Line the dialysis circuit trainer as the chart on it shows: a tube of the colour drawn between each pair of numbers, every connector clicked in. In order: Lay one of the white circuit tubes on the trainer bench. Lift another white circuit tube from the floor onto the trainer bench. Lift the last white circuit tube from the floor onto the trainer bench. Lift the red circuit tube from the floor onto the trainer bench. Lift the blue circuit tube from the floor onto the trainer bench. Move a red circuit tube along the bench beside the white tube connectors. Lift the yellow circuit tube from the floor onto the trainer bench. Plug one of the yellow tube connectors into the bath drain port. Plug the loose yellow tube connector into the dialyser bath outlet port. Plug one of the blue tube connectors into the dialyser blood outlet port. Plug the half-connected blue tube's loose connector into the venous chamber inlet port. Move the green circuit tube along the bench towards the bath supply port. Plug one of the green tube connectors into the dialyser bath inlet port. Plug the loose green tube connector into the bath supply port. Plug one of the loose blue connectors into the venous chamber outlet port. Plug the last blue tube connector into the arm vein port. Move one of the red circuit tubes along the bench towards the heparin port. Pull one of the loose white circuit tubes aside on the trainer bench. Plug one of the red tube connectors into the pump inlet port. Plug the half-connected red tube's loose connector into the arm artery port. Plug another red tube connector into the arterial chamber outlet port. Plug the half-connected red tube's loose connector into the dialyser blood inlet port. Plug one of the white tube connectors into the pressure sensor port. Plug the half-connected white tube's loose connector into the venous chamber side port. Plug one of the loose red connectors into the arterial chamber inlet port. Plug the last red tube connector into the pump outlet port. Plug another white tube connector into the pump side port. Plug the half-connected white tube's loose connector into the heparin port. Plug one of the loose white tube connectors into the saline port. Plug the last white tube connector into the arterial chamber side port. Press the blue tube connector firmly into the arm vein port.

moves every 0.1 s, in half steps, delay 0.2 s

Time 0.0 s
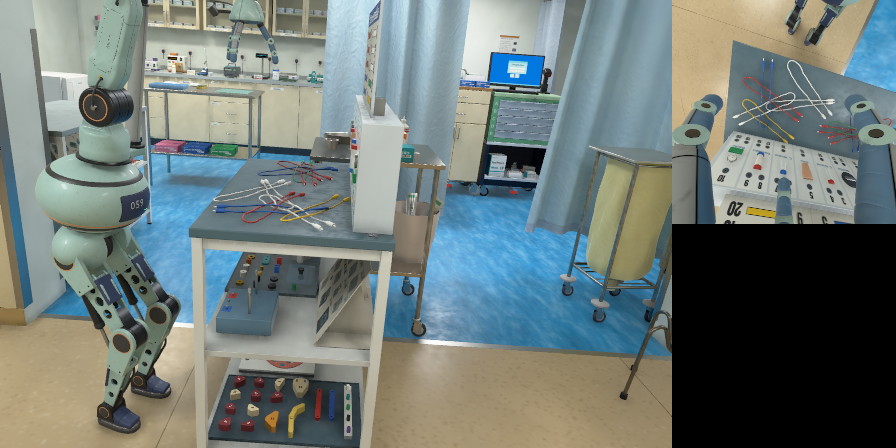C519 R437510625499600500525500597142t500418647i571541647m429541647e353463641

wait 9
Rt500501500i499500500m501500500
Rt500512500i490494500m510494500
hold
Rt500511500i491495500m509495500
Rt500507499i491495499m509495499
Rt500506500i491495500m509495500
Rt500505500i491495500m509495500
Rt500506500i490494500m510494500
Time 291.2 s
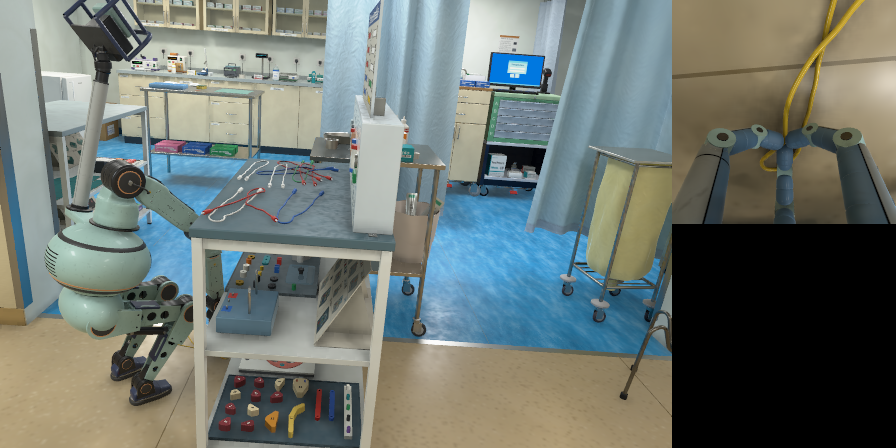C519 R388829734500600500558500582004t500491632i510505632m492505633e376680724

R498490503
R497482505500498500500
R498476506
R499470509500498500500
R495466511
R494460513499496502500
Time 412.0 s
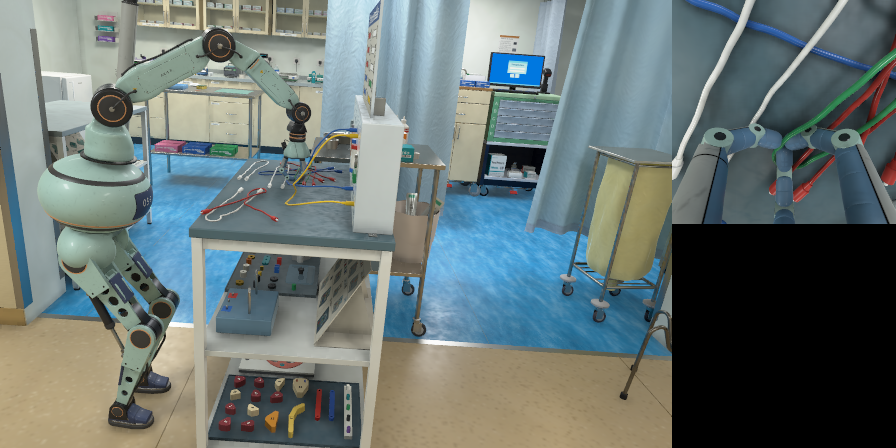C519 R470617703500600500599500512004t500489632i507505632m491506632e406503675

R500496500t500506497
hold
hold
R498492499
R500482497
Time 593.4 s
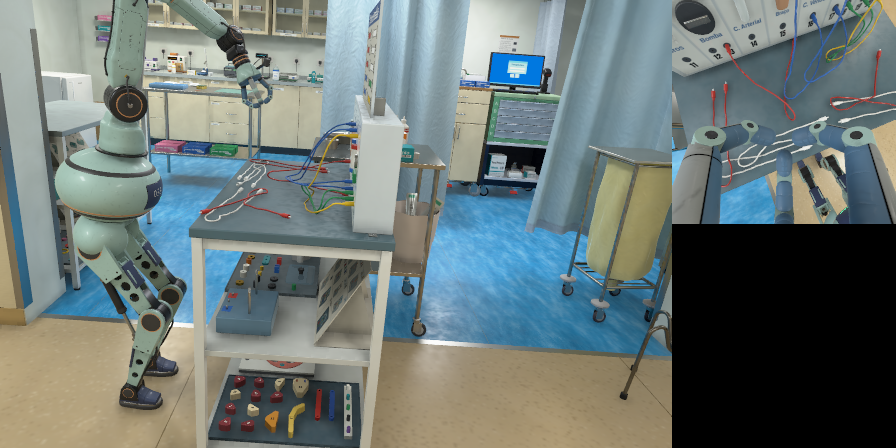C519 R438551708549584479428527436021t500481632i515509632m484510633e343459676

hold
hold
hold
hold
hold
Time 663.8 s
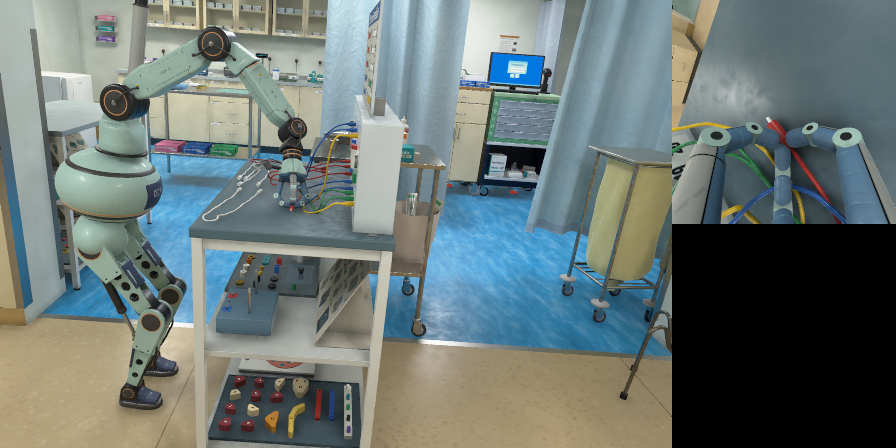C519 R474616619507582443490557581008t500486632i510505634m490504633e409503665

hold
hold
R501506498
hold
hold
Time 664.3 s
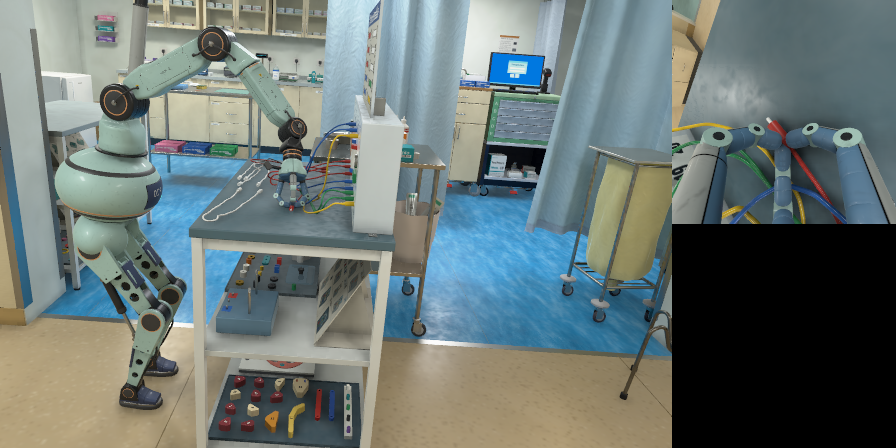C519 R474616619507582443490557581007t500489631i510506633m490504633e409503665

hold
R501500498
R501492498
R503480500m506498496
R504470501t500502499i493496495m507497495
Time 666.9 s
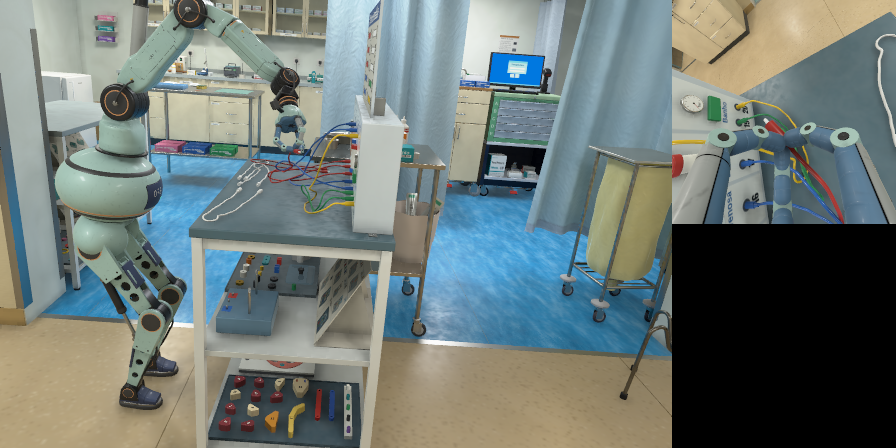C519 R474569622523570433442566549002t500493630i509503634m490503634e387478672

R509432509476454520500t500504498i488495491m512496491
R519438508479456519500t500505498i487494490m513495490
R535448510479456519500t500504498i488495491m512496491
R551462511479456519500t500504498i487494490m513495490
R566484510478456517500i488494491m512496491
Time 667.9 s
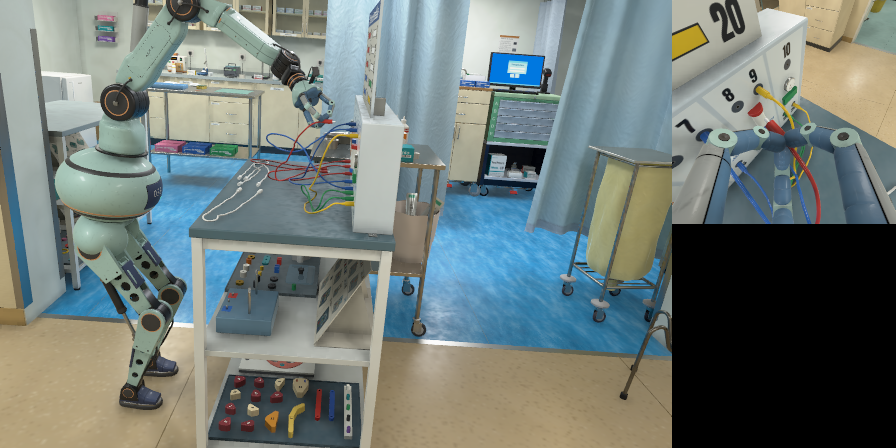C519 R498552627555558440416542465002t500493630i509504634m490503634e386477672

R542506500
R530504499t500504498i486493490m514495490
R516502502i487494491m512495491
R504500501t500503498i488494491
hold
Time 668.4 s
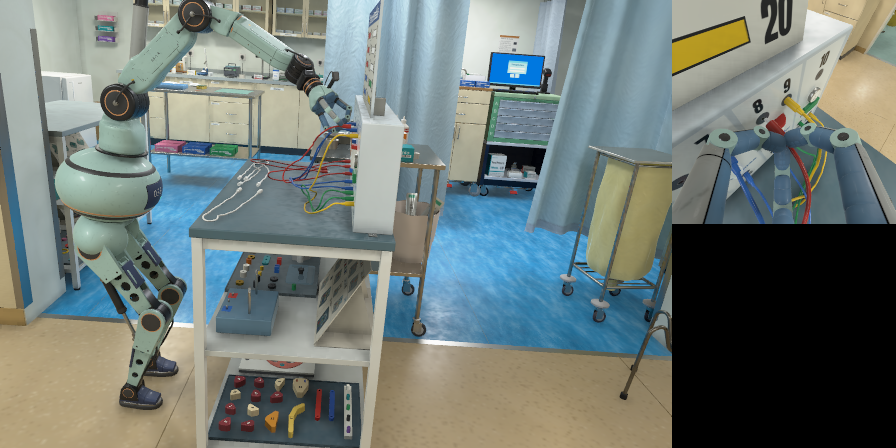C519 R509554627557558442418540459002t500494630i509504634m490503634e393483671

hold
hold
R501502498
R501506498499498502500
R501510498
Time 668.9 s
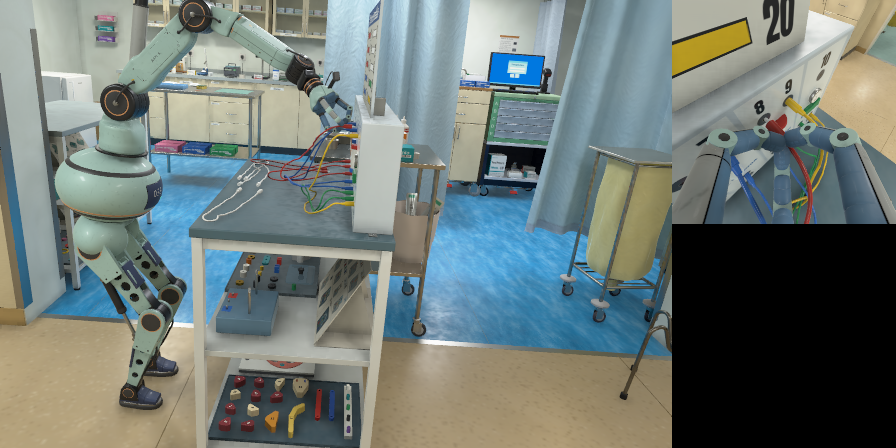C519 R509554627557557442418540459002t500493630i509504634m490503634e393483671

R502512497500498503500
R503514495501496506500
R503512495500494507500
R507510497
R511506498500498503500
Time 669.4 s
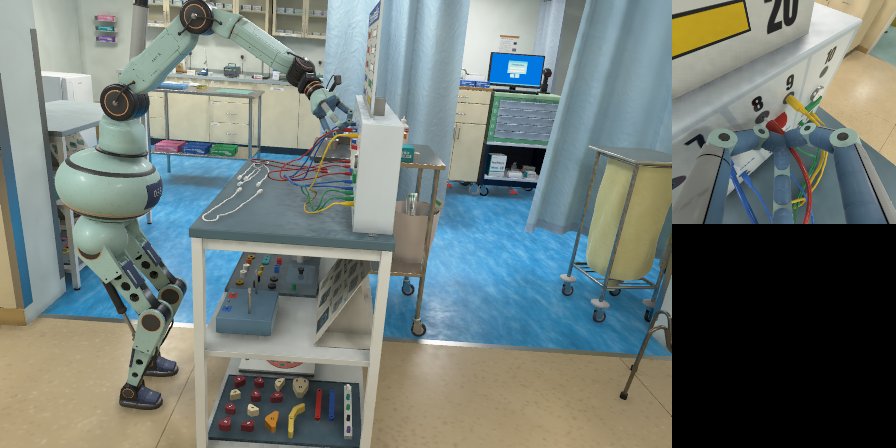C519 R509557626557560443418537456002t500493630i509504634m490503634e394484670

R511504498500498503500
R511502498
R508500499
R507500500t500504498i487494490m513495490
Rt500505497i486493489m514494489
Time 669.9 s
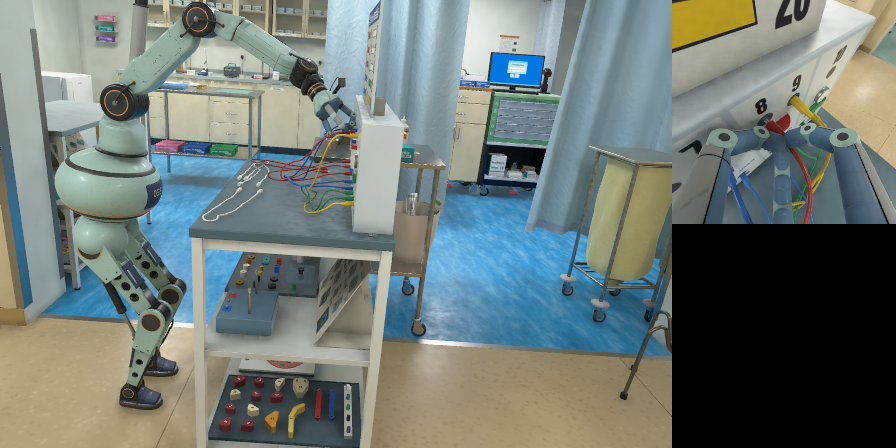C519 R512558625557561444418535455002t500493630i509504634m490503634e396486670

Rt500506497i484492488m516493488
hold
hold
R508502499500498490500i484492487
R512504501500496483500
R514504500500494486500
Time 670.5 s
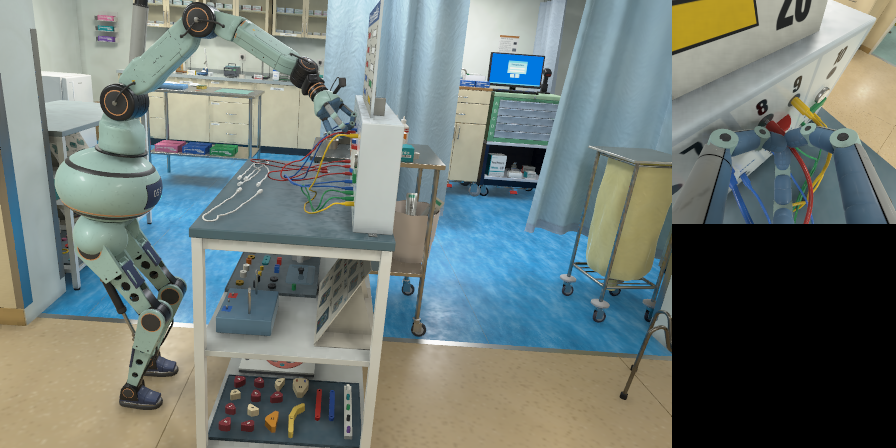C519 R512558625557560444418536455001t500494630i509504634m490504634e396486670

R516504502500492490500
R519502501500494493500t500505497
R518502503502494494500
R513502502
Ri484490487m516491487
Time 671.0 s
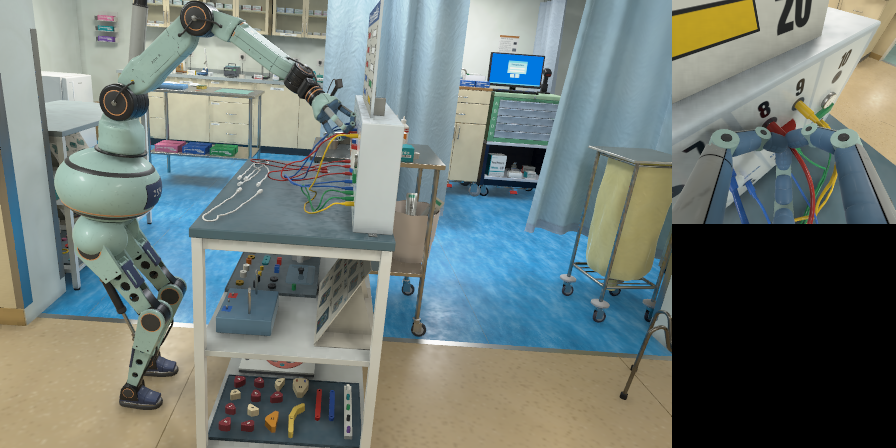C519 R514558625566554447425544452001t500495630i509506634m491505634e395486669

R507502500
R502502501
R499502502
R497502500
hold
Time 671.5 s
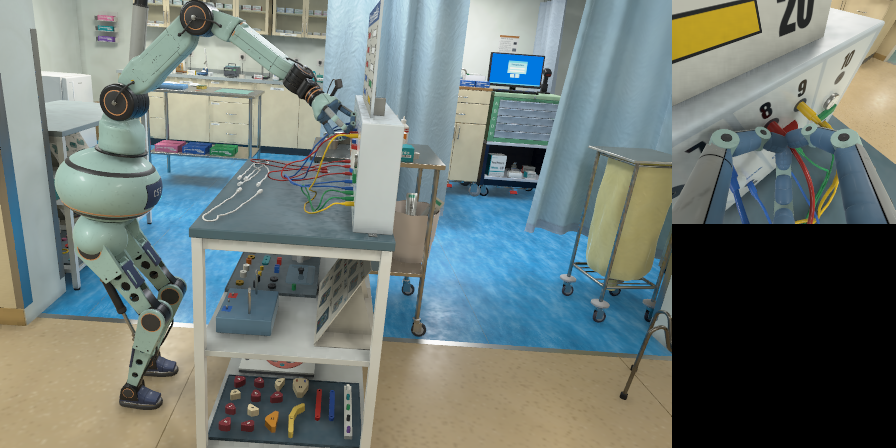C519 R514558626567554448426545451001t500495630i509505634m491505634e395485669

Rt500503498i487493490m512494490
R499500502
hold
hold
hold
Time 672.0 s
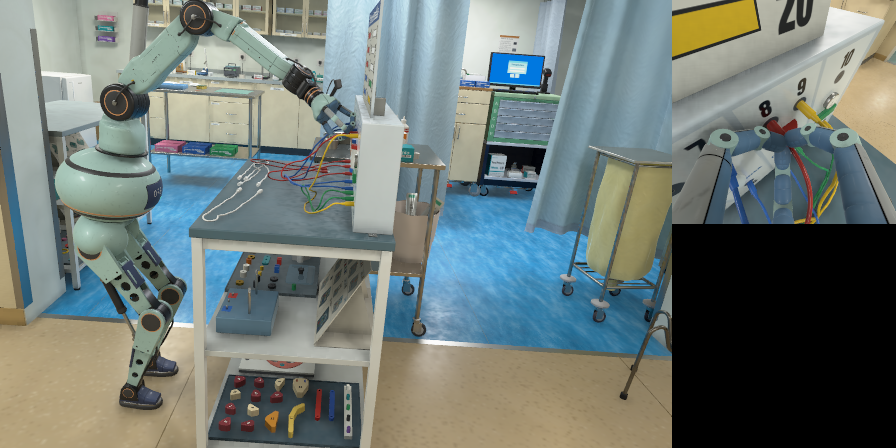C519 R513558626567553448426545451001t500494630i509504634m490503634e395485669

R500500500t500502499i489495492m511496492
Rt500497500i496499495m504500495
Rt500490502i504504497m497504497
Rt500488502i507505498m494506498
R500500500t500490502i508506499m493507499
Ri506504501m495504501
Ri502501501
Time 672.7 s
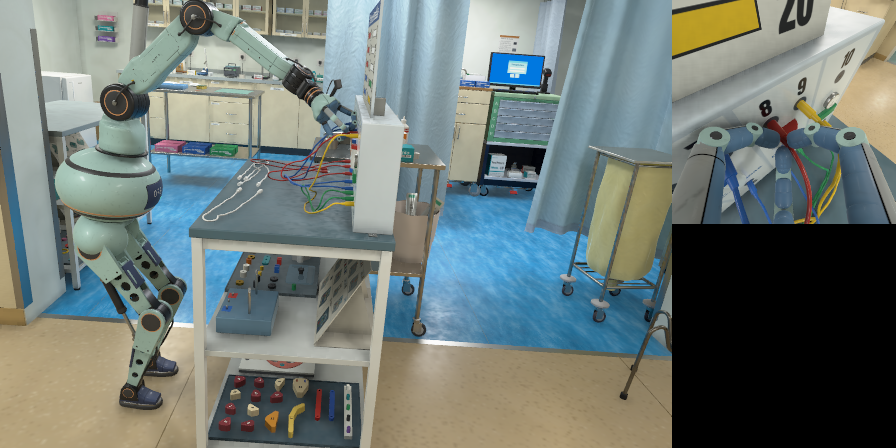C519 R513558626567553448426545451017t500483632i514508632m486508632e395485669

Rm500500501
Rt500498501
R500500500
R497498500t500498502
R496498502
R492498501
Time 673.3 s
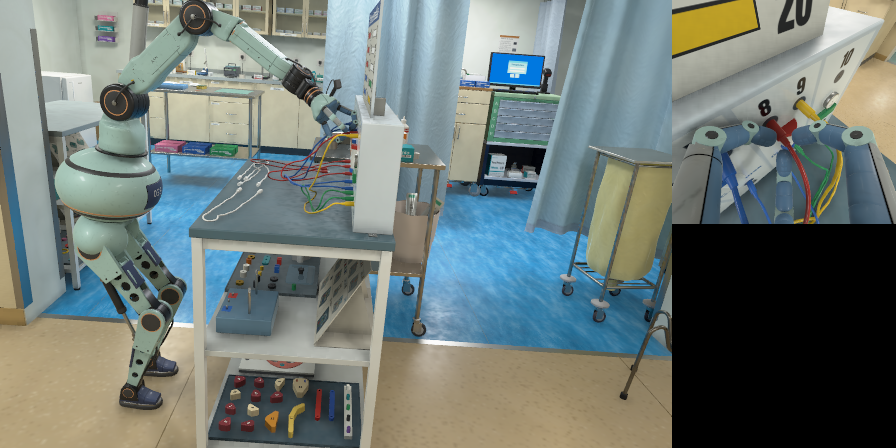C519 R513558626567553448426545451021t500482632i516509633m484509633e394484669

R488498504
R483494507t500501500
R477490511t500501499
R467486516
R453486521503502500500
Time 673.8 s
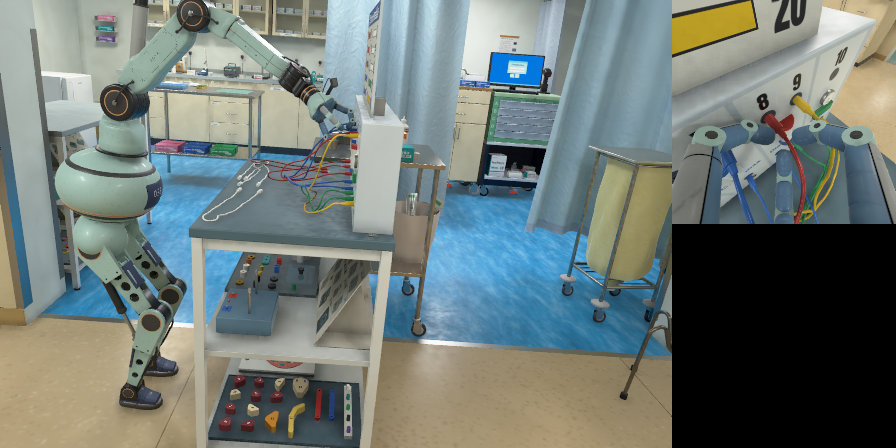C519 R509557627567553448426545450021t500481633i516509633m484509633e391481670

R443488521514508500500
R440496519534516500500
R444504514547520499500
R453508511549524500500
R459510510550526501500
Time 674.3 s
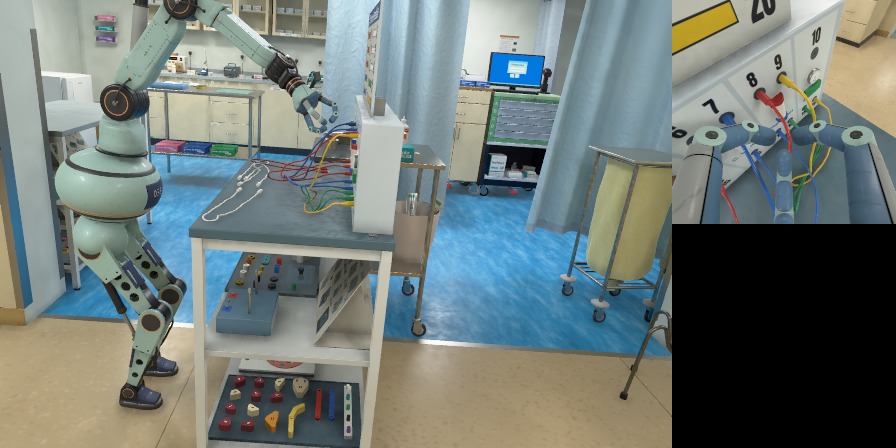C519 R495555632563563454422555468021t500482633i516509633m484509633e380473671

R463514511549528503500
R465516507547530504500
R467518506548534505500
R468518504547536506500
R470518504546538508500
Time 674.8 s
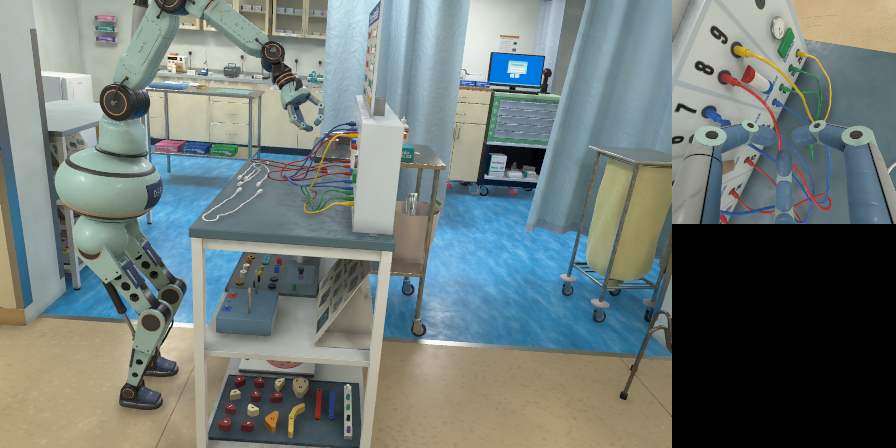C519 R484559635551581471419557517021t500482633i516509633m484509633e375470669

R470520504545540510500
R472520505542540510500
R473520503539540511500
R474522501536542511500
R474522501538544512500
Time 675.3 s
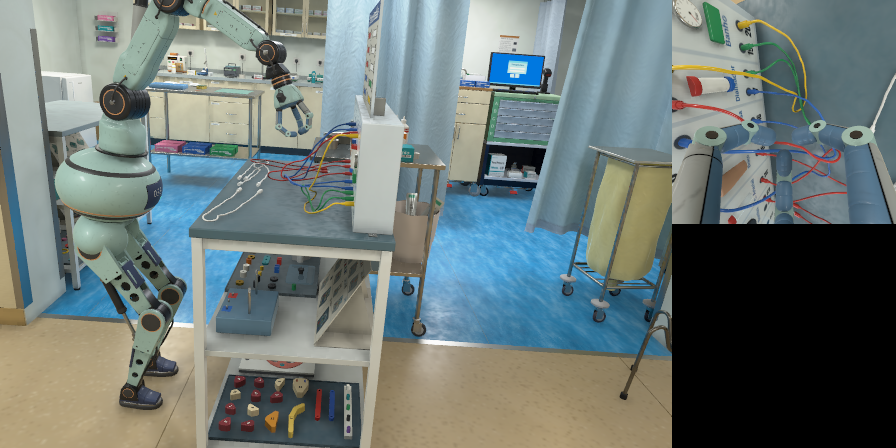C519 R475565637536593490431534564021t500482633i516509633m484509633e376471666

R476522503537546514500
R476522503532546513500
R476524503532546513500
R474524501531546515500
R474524501530546516500
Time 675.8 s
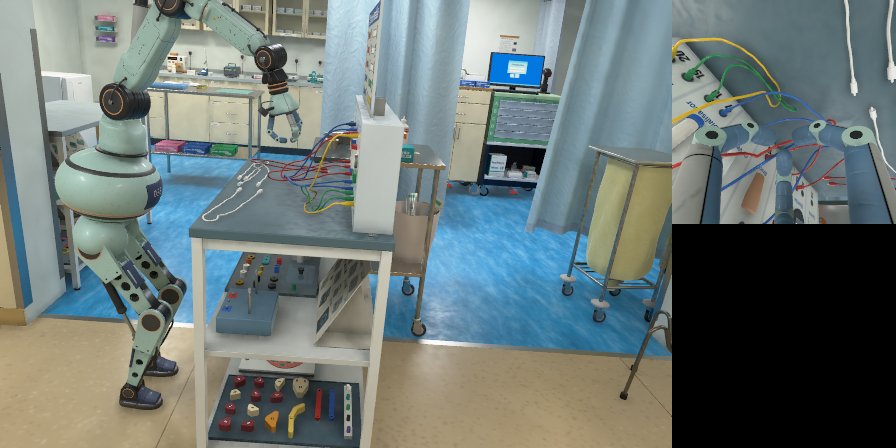C519 R468571638524597508464502593021t500482633i516509633m484509633e379474662

R476524500530548516500
R474526501529548518500
R474528501529548518500
R473530503528548520500
R474530501525548520500
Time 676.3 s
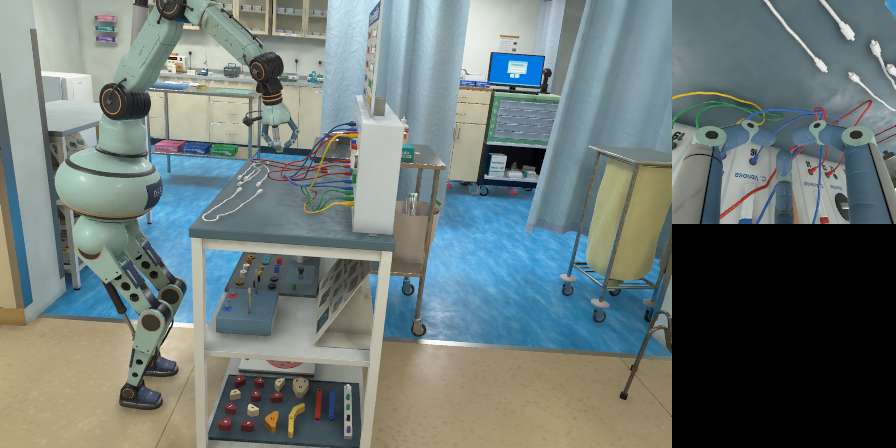C519 R462577639517596523505476597021t500482633i516509633m484509633e381476658

R474530501525548520500
R473532503525548520500
R470536504525548523500
R470538504524546525500
R470540504524546525500
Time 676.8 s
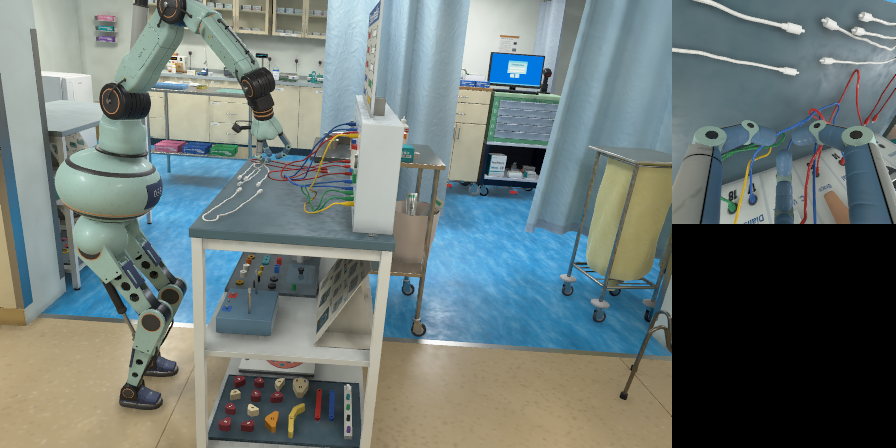C519 R454586640513591540557460572021t500482633i516509633m484509633e384480652

R469544505523544523500
R469548505521542525500
R473548508519538526500
R477550508517532522500
R484544508511520515500
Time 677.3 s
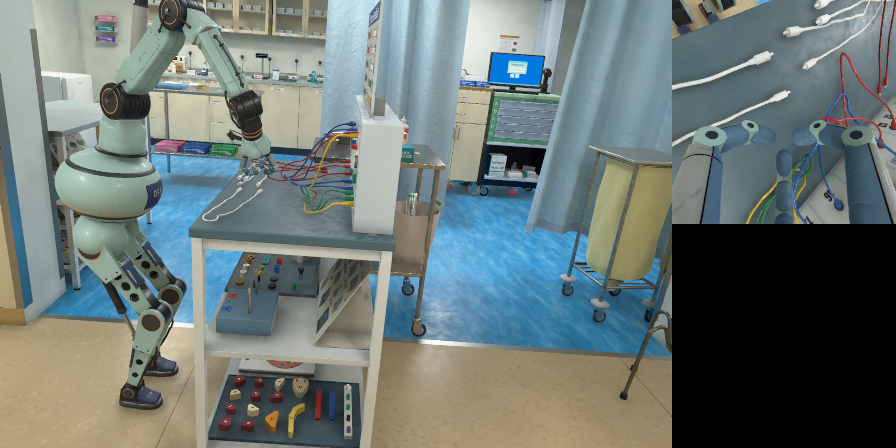C519 R446598642511584553588467534021t500482633i516509633m484509633e388485646

R491536509504510508500
R495524507
R498512503
R499502502500500500500
R500500500
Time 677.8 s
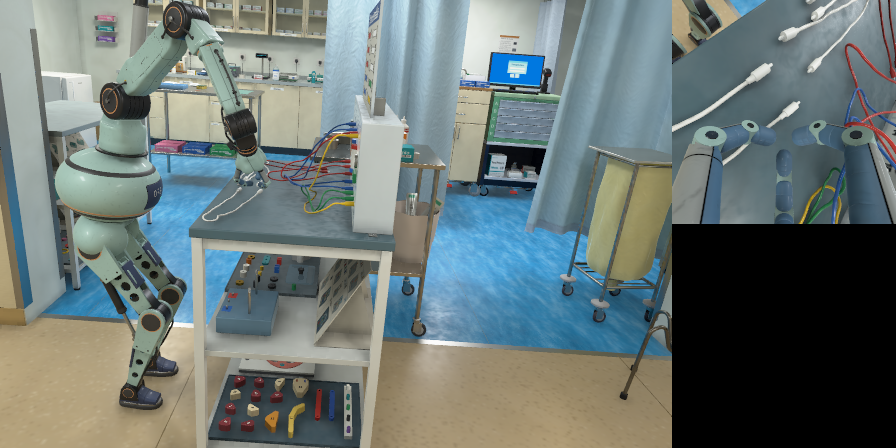C519 R443606644511582556593472524021t500482633i516509633m484509633e391489643

hold
R501500506
R501502513
R500506524500502500500
R500512534500504500500
R499520536
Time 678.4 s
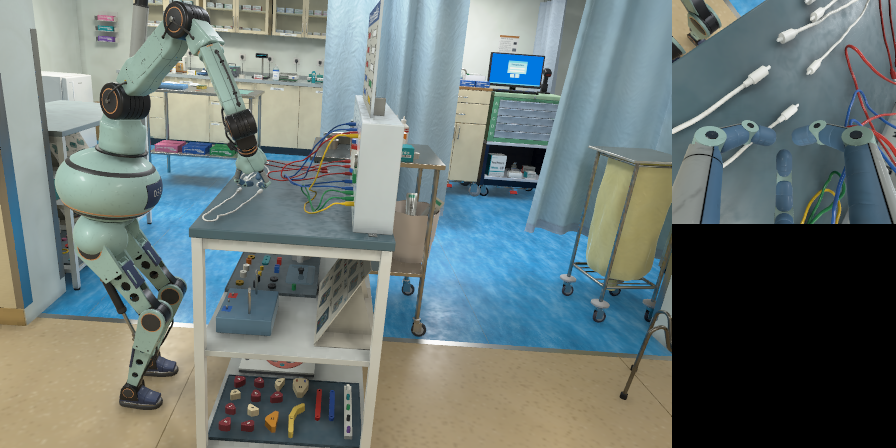C519 R443607647511582556593472523021t500482633i516509633m484509633e391489645

R501526530500502500500
R500528517
R499530509500502500500
R499524504
R499518502
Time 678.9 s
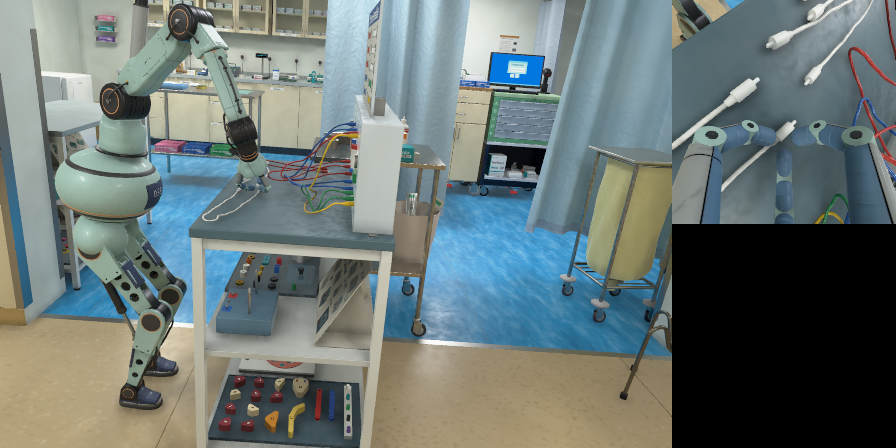C519 R443614653512582556594472521021t500482633i516509633m484509633e394491646

R500512500
hold
hold
Rt500504501i495498500m504496500
R501506498501500498500
R502506497i495497500m504496500
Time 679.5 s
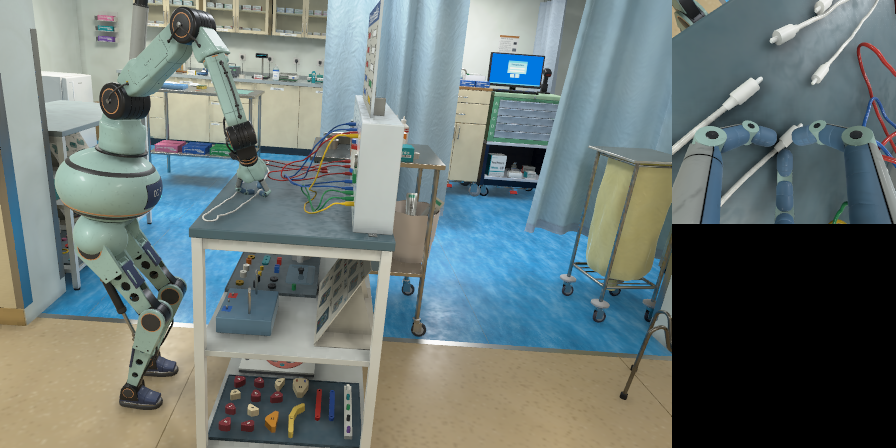C519 R443616653512582556594472521020t500482632i516509633m485510633e395492646

Rt500504501m504497500
R501506498t500504500i499499499m500499499
R501508498t500505500
Rt500505499m499500499
R501504498t500501499i497498498m502498499
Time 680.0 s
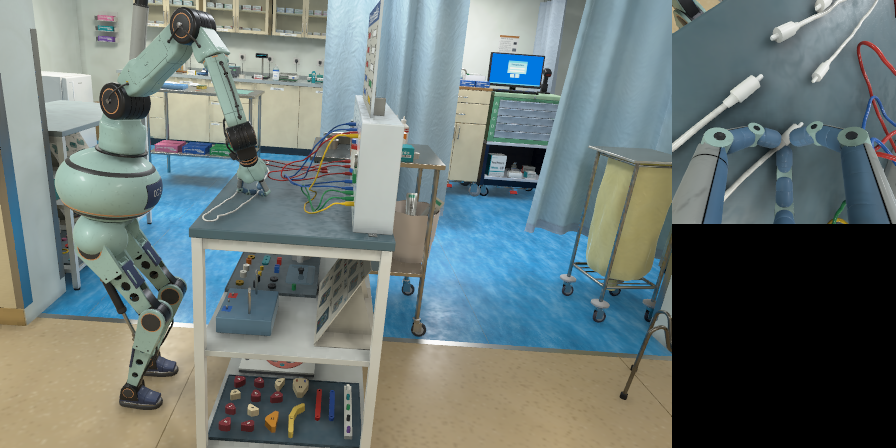C519 R443616653513582556594472520010t500489633i514508633m489507633e395492645

R501498498t500502497i494496496m505496497
R503490500t500501498
R503478500t500503498i495497498m505496497
R504470498t500504498i497498499
R506464495t500504497i497498499m506495496
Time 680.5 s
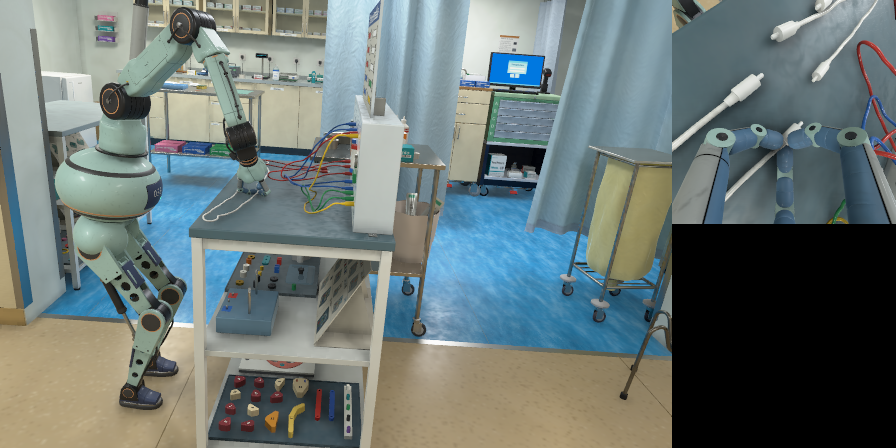C519 R444615653513582556594472520006t500490632i510506630m490507632e394491646

R509462491t500505496i496498498m507495495
R510468490t500506496i495497498m508494494
R509476491
R506488495t500507495i495497497m509494493
hold
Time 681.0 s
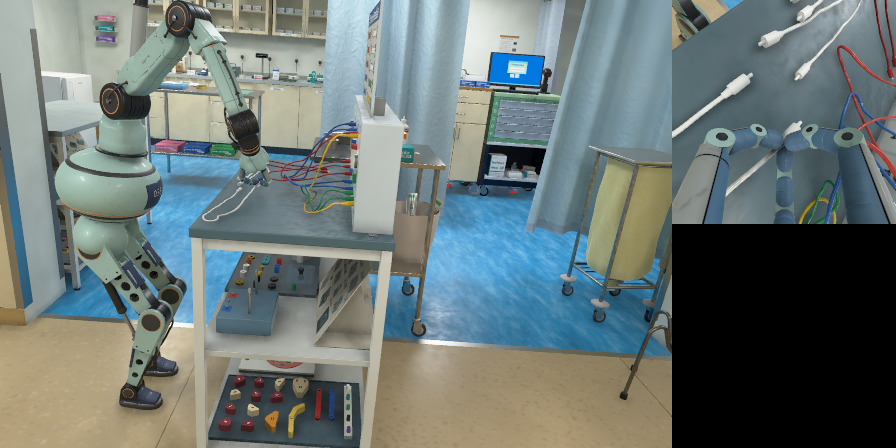C519 R445606651513582556594472521004t500490633i507504629m491507633e391487647

R500500500
hold
R500498500
R502486497
R505472493
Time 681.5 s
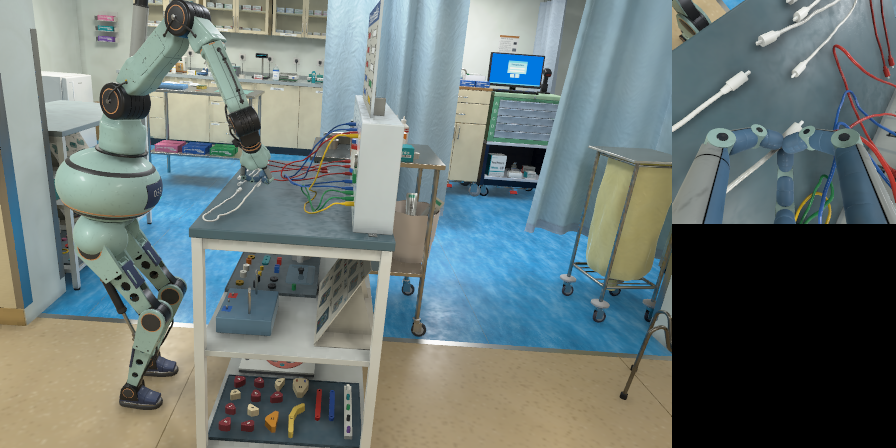C519 R446605651513582556594472520002t500491632i506503628m491507633e391487647

R512456484497504500500
R521444471496510502500
R531436456492522501500
R539434445489532502500
R546436439487538501500
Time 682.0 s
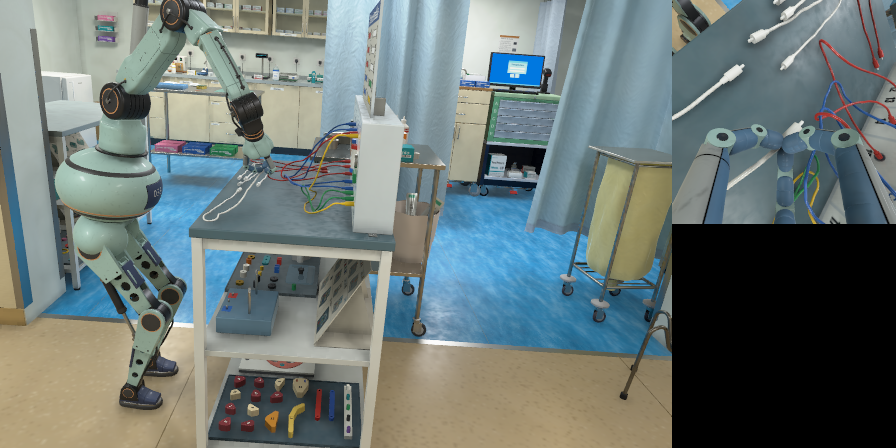C519 R451592644517584552595473513002t500491632i506503628m491507633e386482649

R547440438486542500500
R548444439484546498500
R547448440487548498500t500508495i497498498m510493492
R548452443489548495500i495497497m511492491
R549456444489548492500t500509493i494497496m512491490
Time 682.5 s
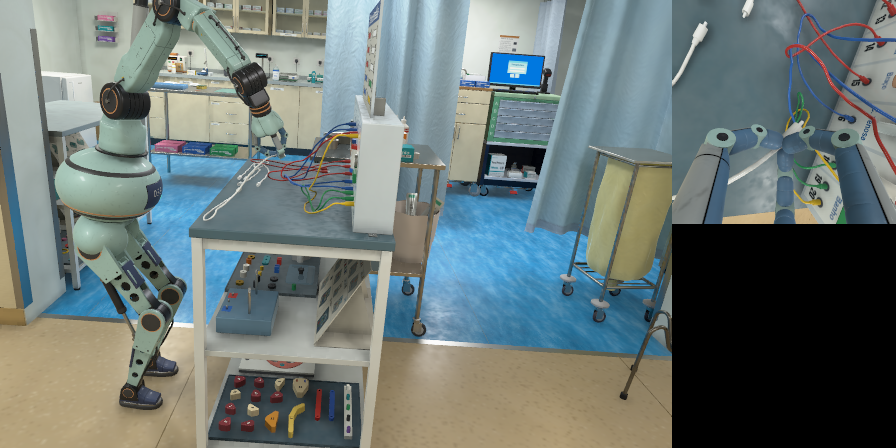C519 R464577627533589531594473478002t500491632i506503628m491507633e381478651

R552458444490548490500t500510493i494496496m513491490
R555458443489548487500
R558460446490548486500i494496496
R563462446493546485500
R569464448494544484500
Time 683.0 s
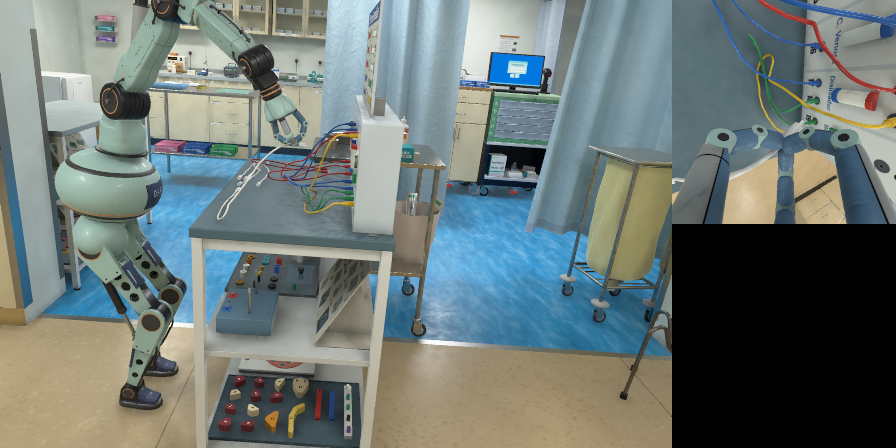C519 R479565611549587504573462443002t500491633i505504628m492507633e381477652

R576466451496540482500
R582472457496534482500
R580480466496528485500
R568488480497518490500
R551494490
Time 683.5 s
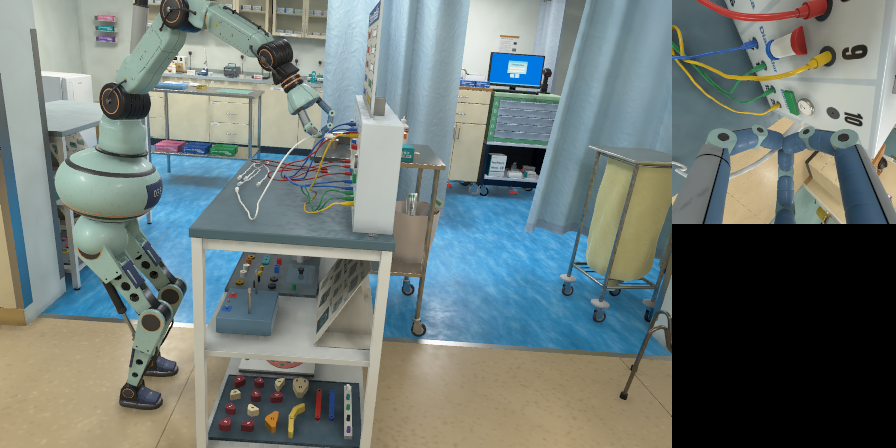C519 R500556598558579482543451424002t500491633i505504629m492507633e389485650

R535498495500502497500
R524500497t500508495i497498498m509492492
R513500499
hold
hold
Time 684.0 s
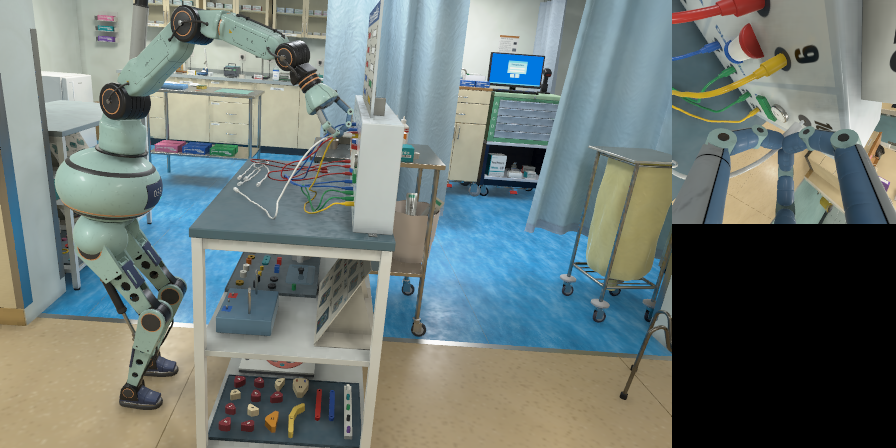C519 R509555596559578480539450423002t500491633i505504629m492507633e395491648

hold
hold
R500502497
R499504494
R500508490
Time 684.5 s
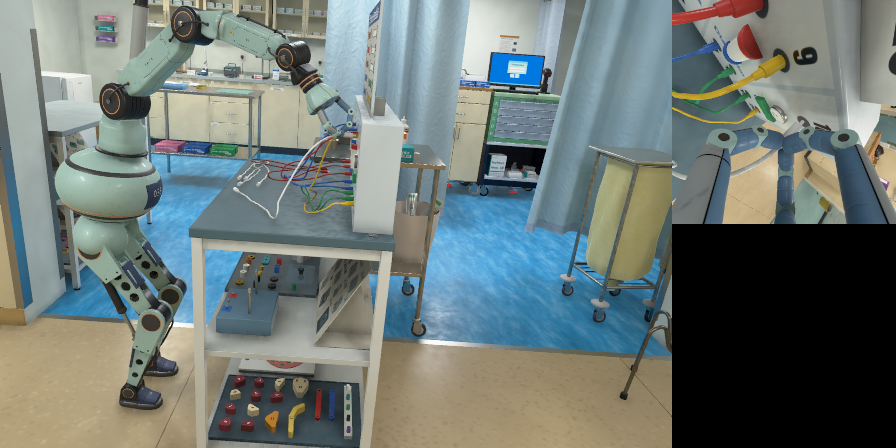C519 R509555596559578480539450423002t500491633i505504629m492507633e395491648

R501508488498498499500
R501510488
R503510490501498498500
R507508490501498498500
R509504491500498497500
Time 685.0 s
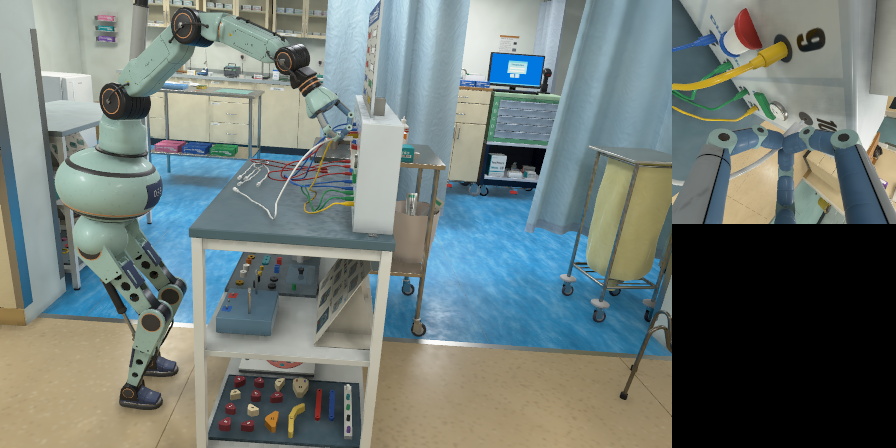C519 R509558593560577481540450423002t500491633i505504629m492507633e396493646

R510502497
R511502498
R510502500
R507500500
Rt500509494i495497497m511491491
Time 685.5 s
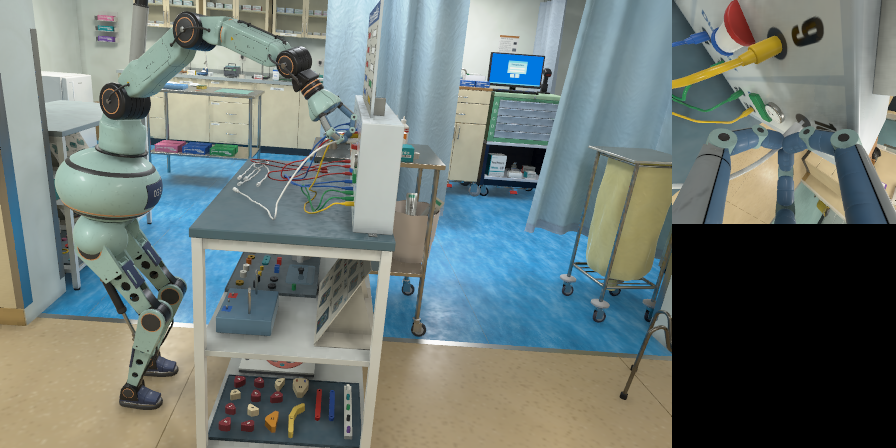C519 R511559592561577481540449424002t500491633i505504629m492507633e398495645

Rt500510493i494496496m512491490
Ri493495495m513490489
hold
hold
R507500500500498497500t500511492
R513500499500498493500
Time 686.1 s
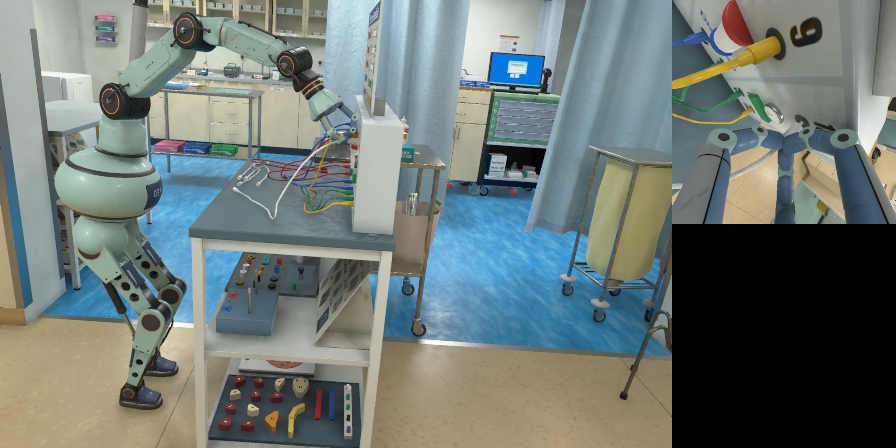C519 R512559592561577481540449424002t500491633i505504629m492507633e398495645

R516500499500498490500
R517500500499498492500
R519498501500498493500
R522498501
R516500499500500497500
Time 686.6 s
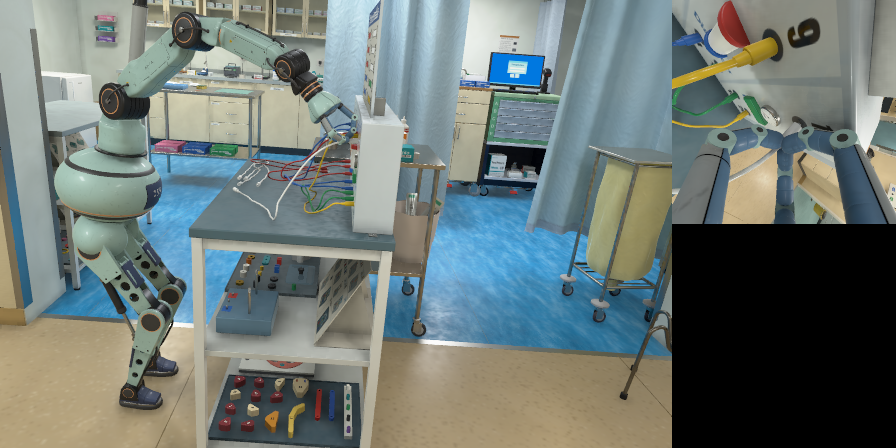C519 R513558592566573482538447425002t500491633i505503629m491507633e397495645

hold
R510502500
R503502500
R500502500
R498502499
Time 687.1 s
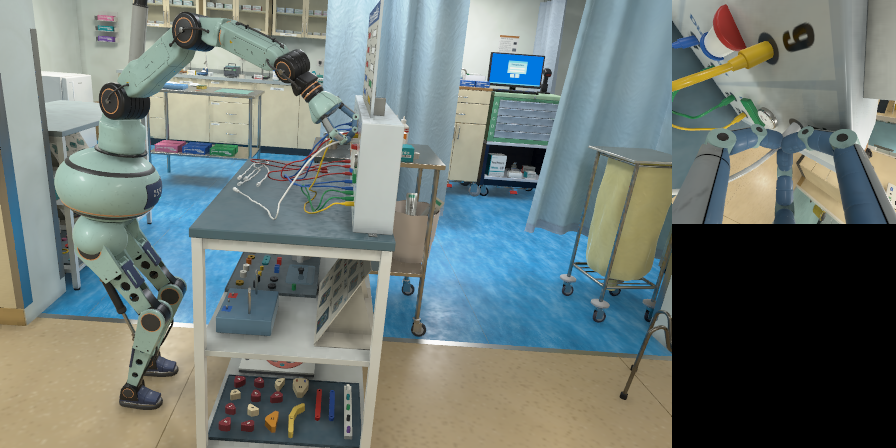C519 R514558592567572482538446425002t500490633i505503629m491506633e397495645

R498500499
Rt500510493i495497496m512491490
Rt500508495i497497498m510492492
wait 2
Rt500509494i496497497
Rt500507495i497498498m509493493
R500500500t500501497i503501501m502497496
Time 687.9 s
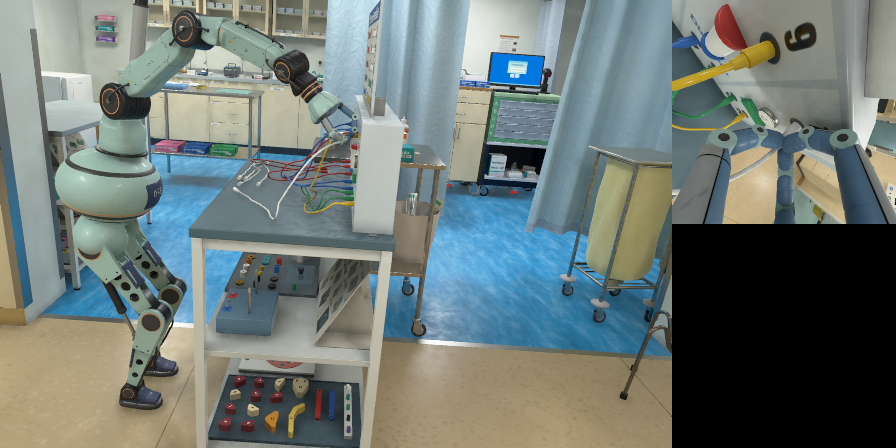C519 R513558592567572482538446425002t500491634i505503629m491507634e397494645

Rt500493499i509504502m495501498
Rt500490500i511506503m493502499
R497500500t500490501m492503500
R494498501t500495500m495502501
R490496500t500499499m498501500
R487496501
R483492503
